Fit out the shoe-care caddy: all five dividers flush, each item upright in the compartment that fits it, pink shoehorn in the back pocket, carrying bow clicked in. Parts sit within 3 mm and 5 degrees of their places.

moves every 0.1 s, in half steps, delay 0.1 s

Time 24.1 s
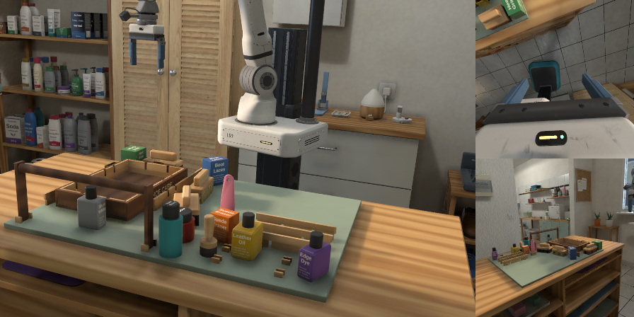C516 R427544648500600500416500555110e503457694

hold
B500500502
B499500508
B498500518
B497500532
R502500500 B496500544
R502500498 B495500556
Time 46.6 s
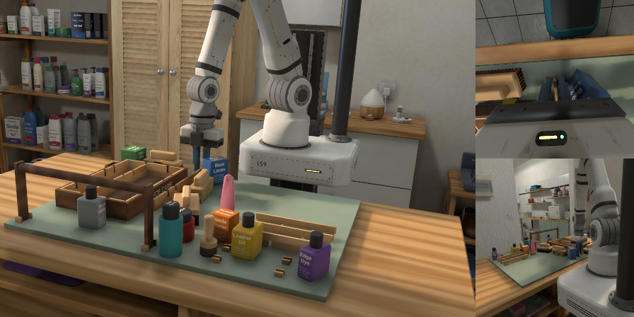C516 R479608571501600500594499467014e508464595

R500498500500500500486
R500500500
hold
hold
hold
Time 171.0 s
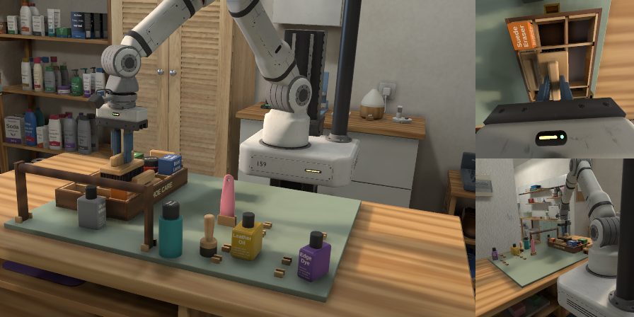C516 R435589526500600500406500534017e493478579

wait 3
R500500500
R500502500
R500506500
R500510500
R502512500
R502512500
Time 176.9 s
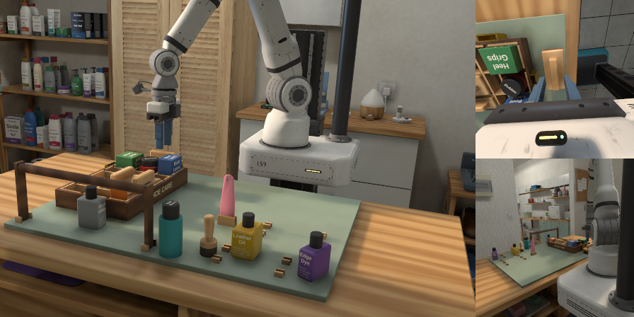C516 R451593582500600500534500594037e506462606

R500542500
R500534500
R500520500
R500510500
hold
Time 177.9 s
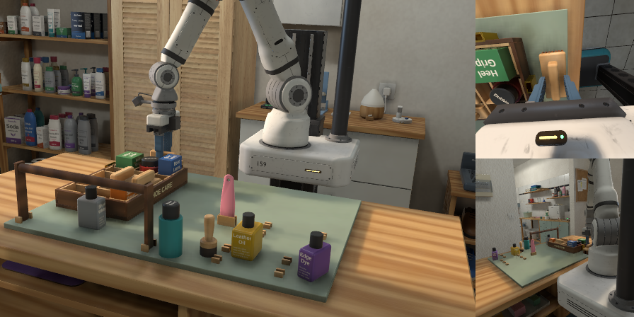C516 R451601582500600500534500594031e499465603

hold
hold
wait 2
R502484500
R502466500
R500442498500498500500
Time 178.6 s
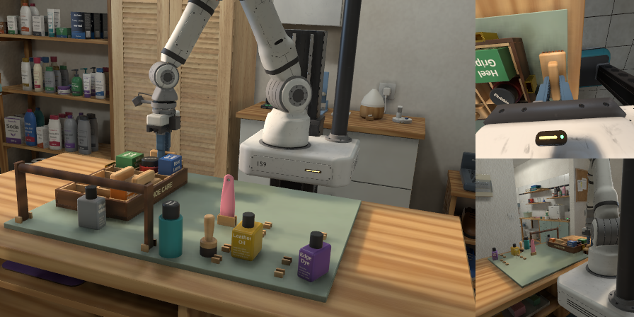C516 R451601582500600500534500594017e500465604

R493424491500492500500
R481414472500474500500
R469414451500458500500
R462434437500446498500
R458454433500442498500
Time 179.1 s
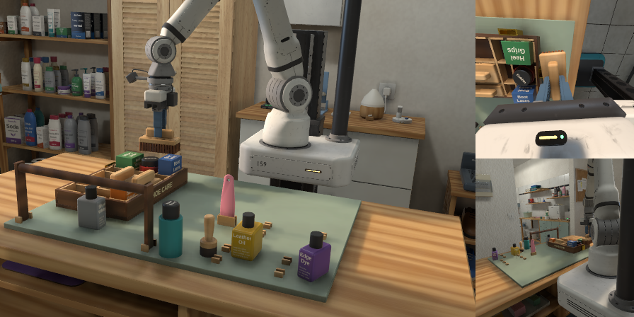C516 R448582577500600500518500598017e510460607

R458474433500440500500
R458484431500440500500
R460492431500440500500
R460498431498440500500
R460504433498442500500
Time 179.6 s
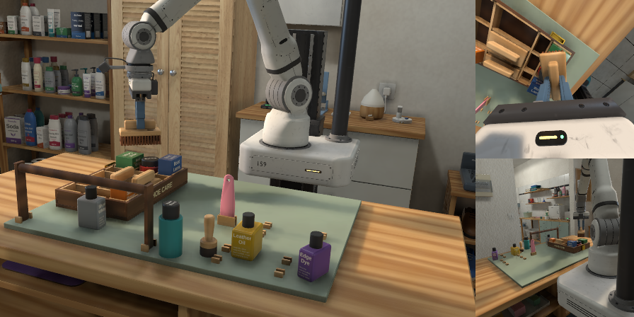C516 R438575560501600501467500594017e504464599

R460508433498442500500
R458514433500442502500
R458518433500440502500
R460526431500440500500
R460534435498442500500
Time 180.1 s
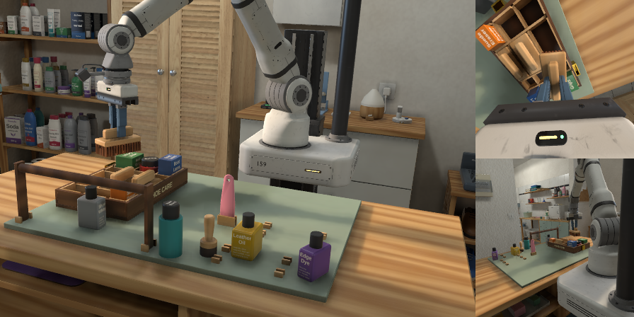C516 R427578543501600501424500565017e494473589

R469542449498454500500
R479542466498470500500
R490532483500486500500
R495520494500494502500
R500508500
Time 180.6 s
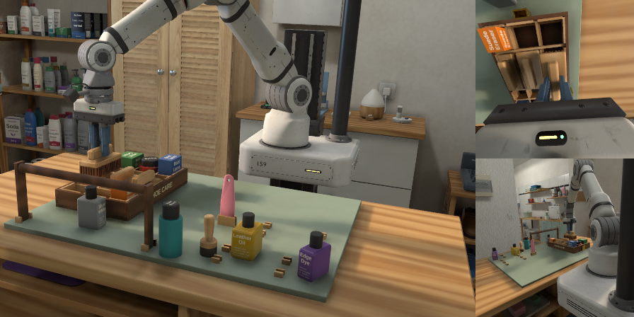C516 R421587531501600500406501535017e485483580

hold
hold
R500500500
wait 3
R500500500
R500504500
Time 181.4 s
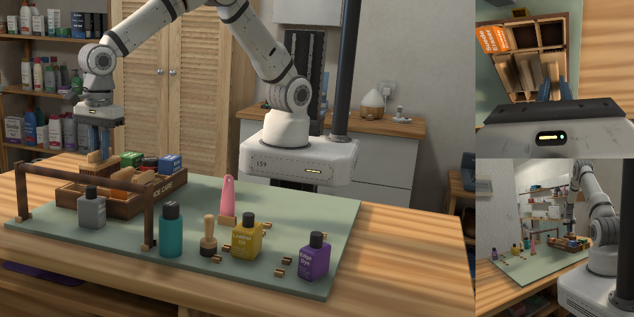C516 R421589531500600500406500535017e485483580

R500508500
R500510500
R500510500
R502510502
R502510502
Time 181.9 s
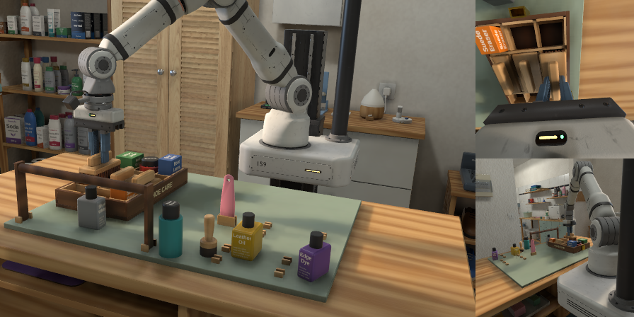C516 R420591531500600500406500535017e484484579

R500510500
R498512500
R500512500
R500512500
R500510500
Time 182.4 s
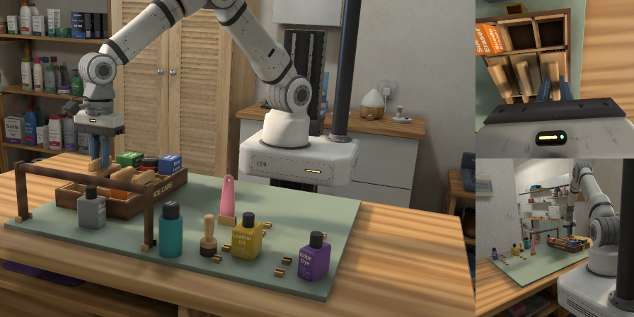C516 R421594531500600500406500535017e483485579

R500512500
R500512500
R500510500
R500510500
R500510500
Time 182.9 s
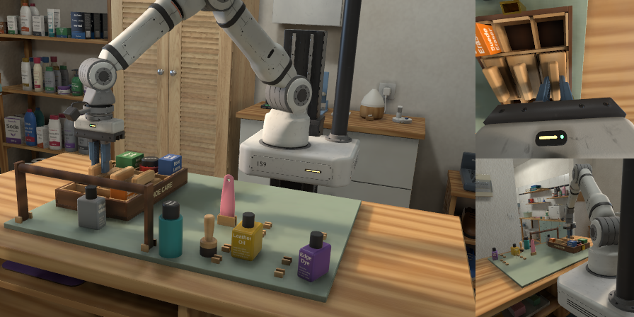C516 R421597531500600500406500535017e482486578

R502508500
R500506500
hold
R500500502
hold
hold
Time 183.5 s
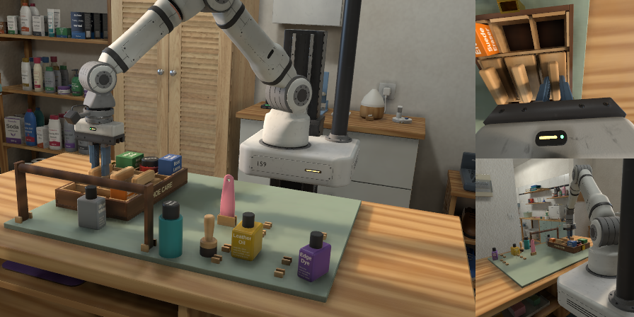C516 R421599531500600500406500535017e482487577

R500500500500500500512
hold
hold
hold
hold
hold
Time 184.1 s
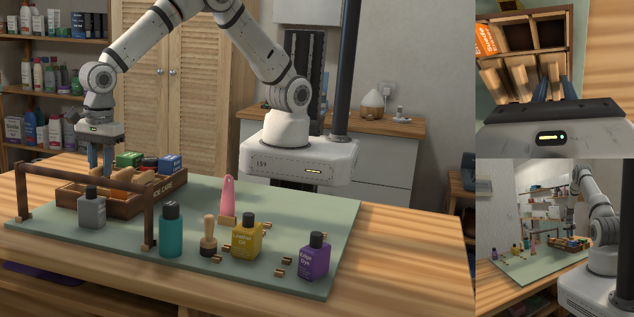C516 R421599531500600500406500535029e482487577

R500476500
R504450498
R518432482500502500500
R539434460500504500500
R560454434500506500500
R577478421500508500510
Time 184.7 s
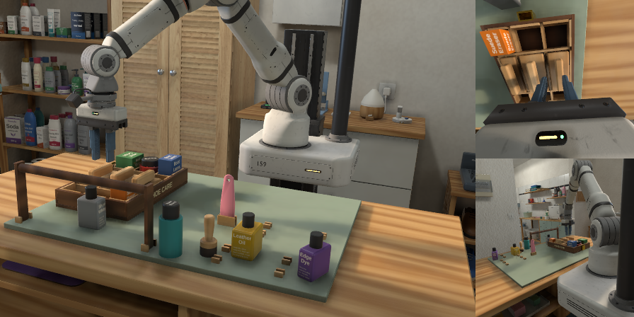C516 R424588527500600500407500536029e487482578

R587494414500508498500
R587496412500508498500
R586498410500508498500
R586498410500508500500
R587500412500508500500
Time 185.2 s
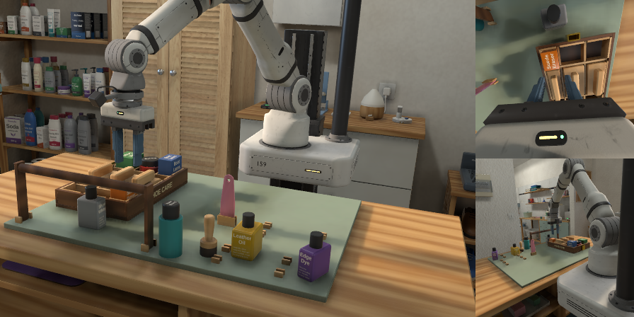C516 R445584506500600501409500542039e497481569

R585500412498508500500
R585502412500508498500
R587504412500508498500
R586506410500508500500
R587506412498508500500
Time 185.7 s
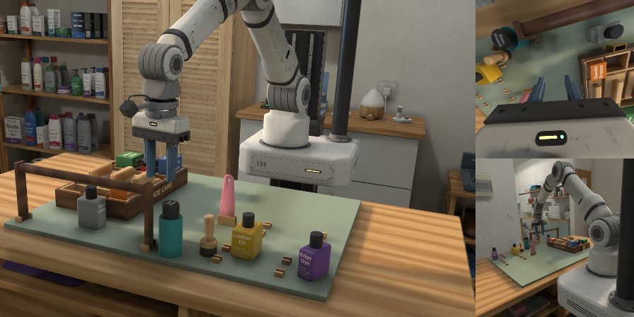C516 R467585484501600501413500549039e506486558

R585506412498508500500
R583510416500508498500
R568512432
R550512449498504500500
R528510471
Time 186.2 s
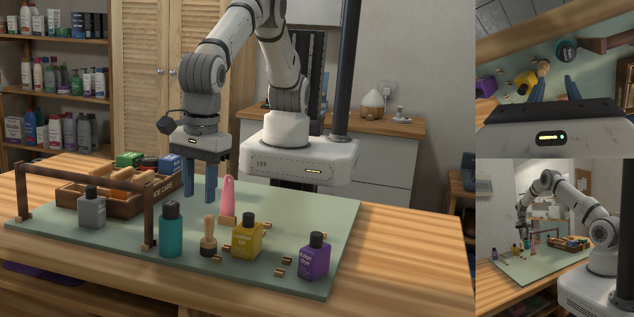C516 R487587463501600501416500554039e515495545

R515508485
hold
hold
hold
hold
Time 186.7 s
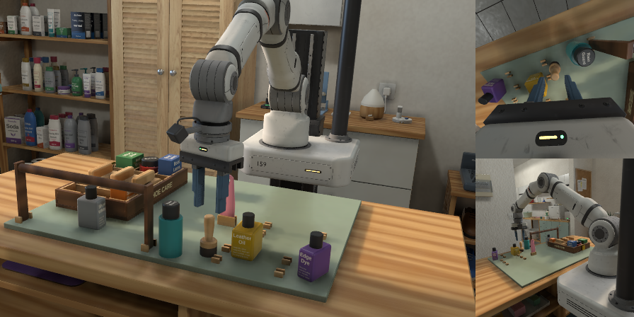C516 R491589459500600500417500555039e516498543

R500500500
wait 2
R500522500
R500542500
R500546500
R500534500
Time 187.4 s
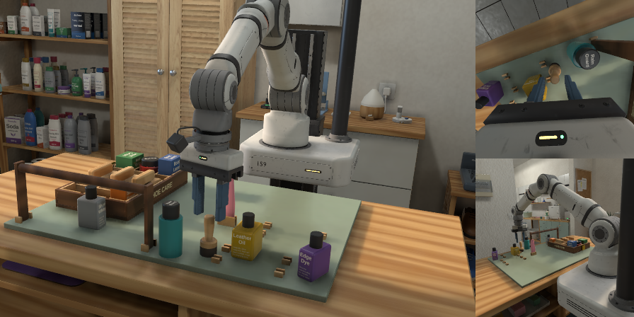C516 R491594459500600500417500555039e516500542

R500524502
R500518502
R500510500
R500506500
hold
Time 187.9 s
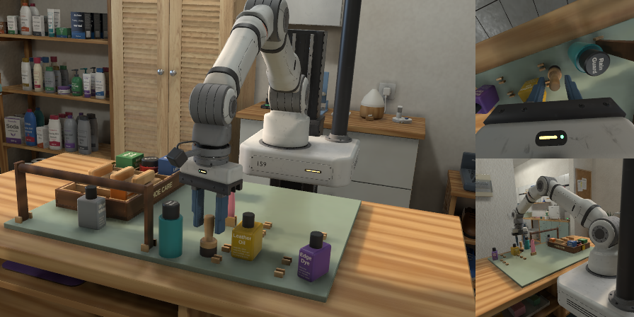C516 R491599459500600500417500555039e516502540

hold
R500498500500500500475
hold
hold
hold
hold
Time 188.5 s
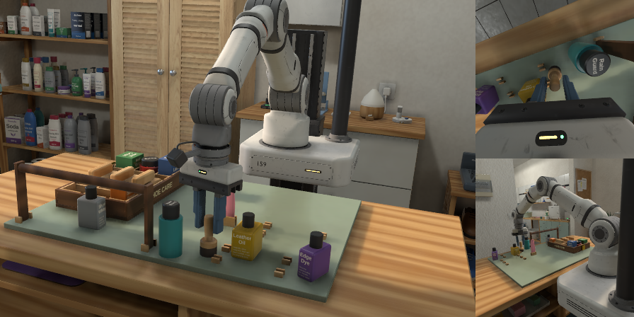C516 R491599459500600500417500555027e516502540

hold
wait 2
R500484502
R499466506
R487454529
R473452559
